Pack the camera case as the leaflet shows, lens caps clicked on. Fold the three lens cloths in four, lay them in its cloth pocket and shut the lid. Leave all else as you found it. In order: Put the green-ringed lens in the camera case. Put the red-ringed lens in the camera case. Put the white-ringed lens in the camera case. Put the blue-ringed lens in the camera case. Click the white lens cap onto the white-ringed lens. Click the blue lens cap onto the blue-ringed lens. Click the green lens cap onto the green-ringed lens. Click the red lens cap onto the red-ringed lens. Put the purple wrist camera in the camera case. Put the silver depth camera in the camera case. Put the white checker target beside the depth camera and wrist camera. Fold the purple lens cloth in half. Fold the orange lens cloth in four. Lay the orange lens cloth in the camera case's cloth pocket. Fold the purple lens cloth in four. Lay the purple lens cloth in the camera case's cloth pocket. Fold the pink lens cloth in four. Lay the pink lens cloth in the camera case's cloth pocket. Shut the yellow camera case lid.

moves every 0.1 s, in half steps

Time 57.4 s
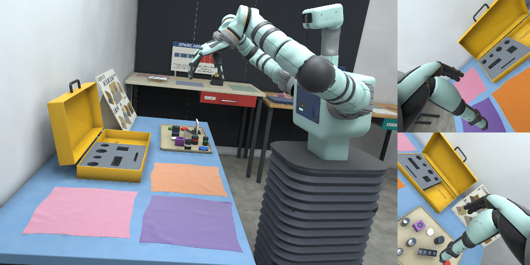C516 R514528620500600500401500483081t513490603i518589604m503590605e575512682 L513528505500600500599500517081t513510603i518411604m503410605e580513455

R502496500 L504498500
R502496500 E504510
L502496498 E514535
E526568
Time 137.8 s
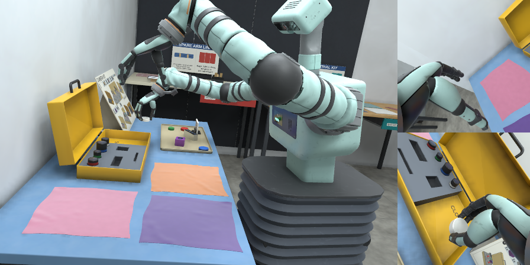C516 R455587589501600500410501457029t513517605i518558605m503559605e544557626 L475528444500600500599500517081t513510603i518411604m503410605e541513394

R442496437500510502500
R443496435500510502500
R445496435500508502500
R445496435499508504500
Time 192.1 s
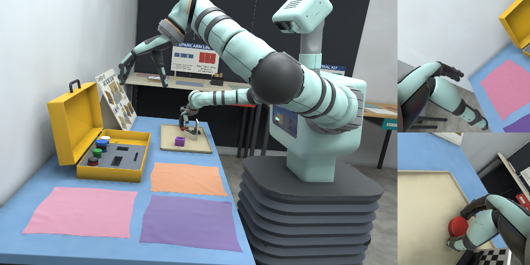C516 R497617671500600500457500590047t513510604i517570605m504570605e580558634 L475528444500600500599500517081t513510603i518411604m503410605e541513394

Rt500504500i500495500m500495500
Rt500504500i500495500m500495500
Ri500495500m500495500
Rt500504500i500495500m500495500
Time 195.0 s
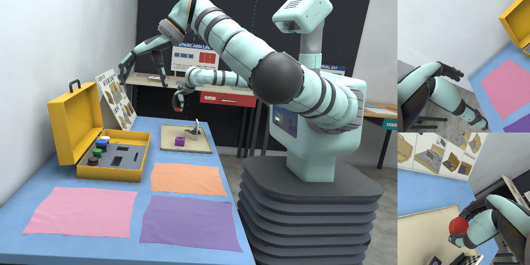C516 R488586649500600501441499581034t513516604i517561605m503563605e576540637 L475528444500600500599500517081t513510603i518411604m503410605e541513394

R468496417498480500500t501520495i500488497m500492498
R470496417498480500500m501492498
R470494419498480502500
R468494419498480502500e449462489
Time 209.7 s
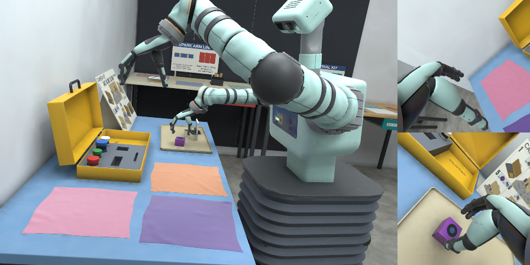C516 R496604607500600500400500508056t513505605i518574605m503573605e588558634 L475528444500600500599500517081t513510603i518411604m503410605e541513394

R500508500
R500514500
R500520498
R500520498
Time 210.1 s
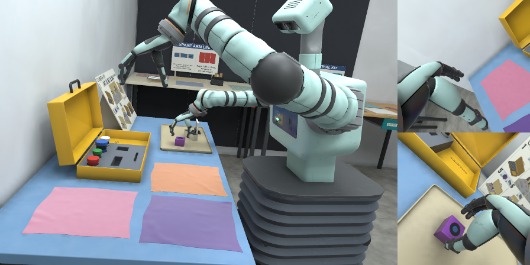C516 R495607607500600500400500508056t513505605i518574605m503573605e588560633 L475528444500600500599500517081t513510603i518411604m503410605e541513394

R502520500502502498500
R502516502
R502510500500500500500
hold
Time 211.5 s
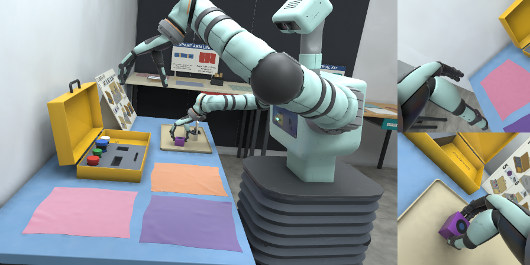C516 R495612608500600500400500509040t513512605i518564605m503565605e587563632 L475528444500600500599500517081t513510603i518411604m503410605e541513394

Rt500501500i499500500m500501500
Rt501509499i499496500m500499500
Rt501517497i500491498m500496499
Rt502521495i500487497m500493498
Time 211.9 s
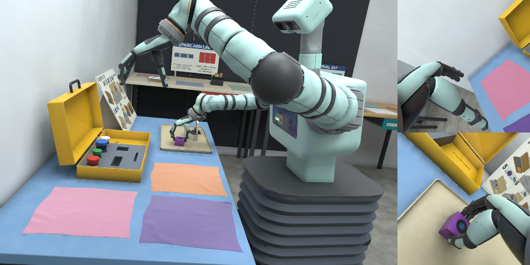C516 R495612608500600500400500509038t513514605i518564605m503564605e587563632 L475528444500600500599500517081t513510603i518411604m503410605e541513394

Rt501519496
Rt501520495i499485497m500491498
hold
hold
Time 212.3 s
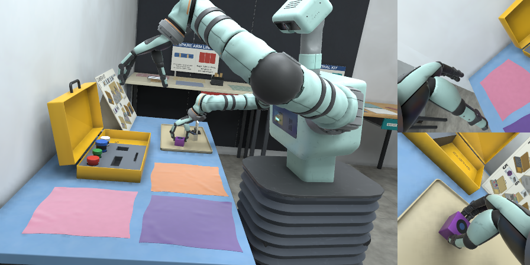C516 R495612608500600500400500509037t513514604i517563605m503563605e587563632 L475528444500600500599500517081t513510603i518411604m503410605e541513394

R502484498
R502468498
R502452500
R500440498
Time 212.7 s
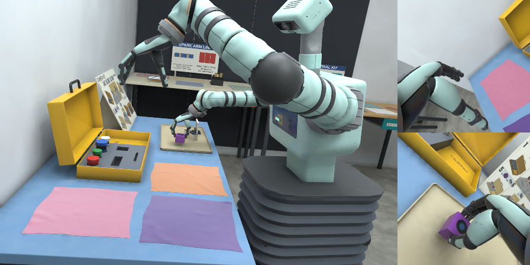C516 R495608608500600500400500509037t513514604i517562605m503563605e587559634 L475528444500600500599500517081t513510603i518411604m503410605e541513394

R499432494
R492426486
R480440474500498500500
R466460461500496500500
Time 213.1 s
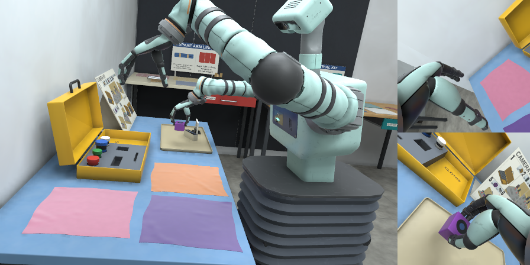C516 R493593606500600500400500509036t513514604i517562605m503563605e582550636 L475528444500600500599500517081t513510603i518411604m503410605e541513394

R453478447500496500500
R444490437500496500500e408468493
R443494435500494502500e409484485
R443494435500494502500e414506480
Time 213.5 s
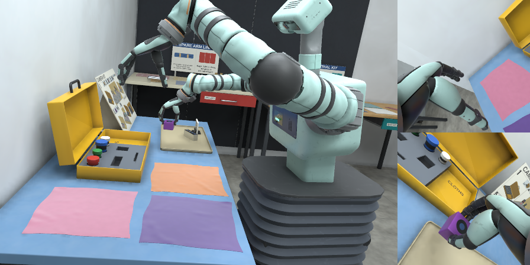C516 R480590592501600501400501505036t513514604i517562605m503563605e563543635 L474528444500600500599500517081t513510603i518411604m503410605e541513394

R443494435498496502500e418534473
R443496433498494502500
R442496430500494502500
R442494428500494502500
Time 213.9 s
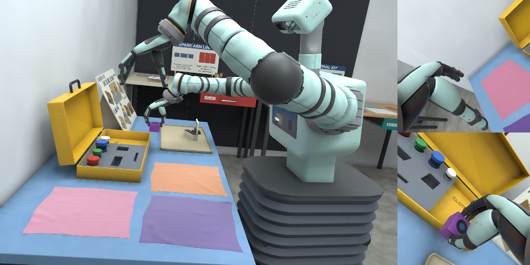C516 R467590578501600501400501501036t513514604i517562605m503563605e545551628 L475528444500600500599500517081t513510603i518411604m503410605e541513394

R442494428500494502500
R442496430500494502500
R442496430500494502500
R443498431500494502500
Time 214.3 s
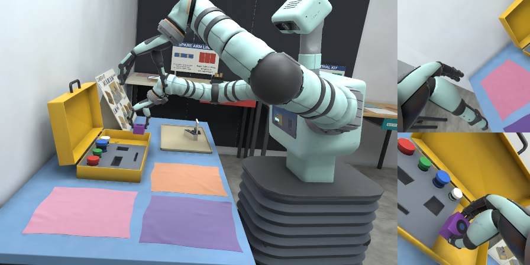C516 R453590563501600501400501497036t513514604i517562605m503563605e529558615 L475528444500600500599500517081t513510603i518411604m503410605e541513394

R447502433500494502500
R454510441500494502500
R471526460
R487538481
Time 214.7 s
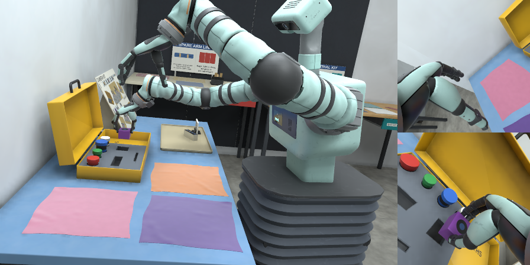C516 R442593552501600501400501494036t513514604i517562605m503563605e520562603 L474528444500600500599500517081t513510603i518411604m503410605e541513394

R499538494
R502530498t500521496m501493499
R502514498
hold
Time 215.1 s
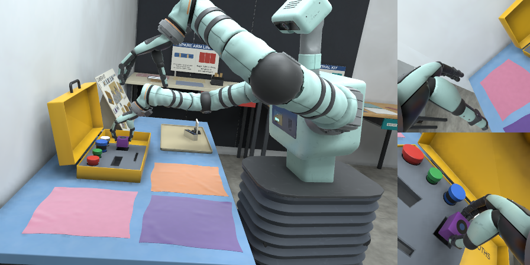C516 R442600551500600500400500494037t512513604i517562605m503563605e520566602 L475528444500600500599500517081t513510603i518411604m503410605e541513394

hold
hold
hold
R502498498
R504502499500502500500
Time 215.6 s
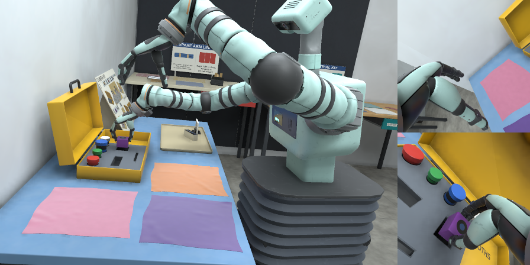C516 R442600551500600501400500494037t511513604i517562605m504563606e520566602 L475528444500600500599500517081t513510603i518411604m503410605e541513394

R505504497500504498500t503522495i500487497
R505506497500506498500
R503506496
R502508498
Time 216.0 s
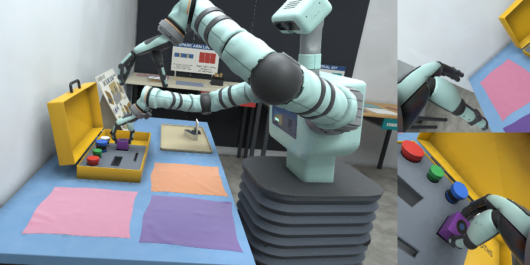C516 R442602550501600501400501497037t512513604i518562605m504563606e520567601 L475528444500600500599500517081t513510603i518411604m503410605e541513394

R502508500
R502508500
R502510498
R502510498
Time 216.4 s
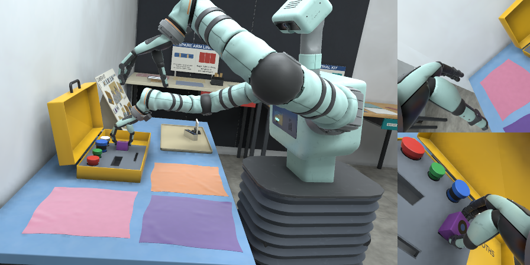C516 R442604551501600501400501497037t512514604i518562605m504563606e521568601 L475528444500600500599500517081t513510603i518411604m503410605e541513394

R502496498
hold
hold
hold
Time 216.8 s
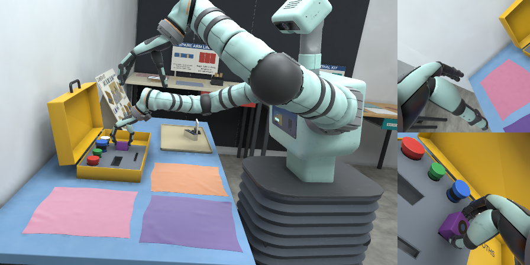C516 R442604551501600501400501497037t512514604i518562605m504563606e521568601 L474528444500600500599500517081t513510603i518411604m503410605e541513394

Rt503521495m500492497
hold
Rt503524495i500485497m500491497
R502496498502500498500t504529492i500481495m500489497
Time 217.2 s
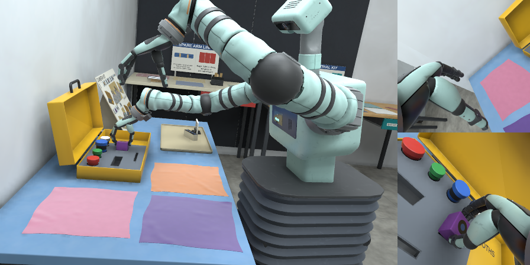C516 R442604551501600501400501497036t512514604i518562605m504563605e521568601 L475528444500600500599500517081t513510603i518411604m503410605e541513394

R504496501504500499500t504530492
R504496503506498499500t504530491
R502494502508498499500t503530491m500489496
R502494500508500499500
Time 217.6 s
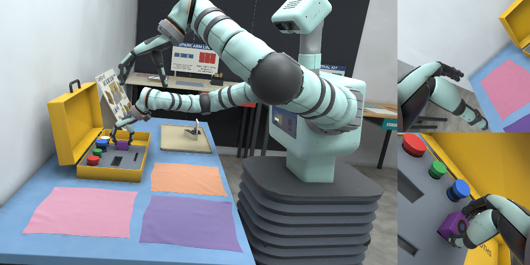C516 R442603551502600506400502496036t513514604i519562605m504563605e520567600 L475528444500600500599500517081t513510603i518411604m503410605e541513394

R502496498508500499500
R502498498510500502500
R504498499510500502500
R503498496508500499500
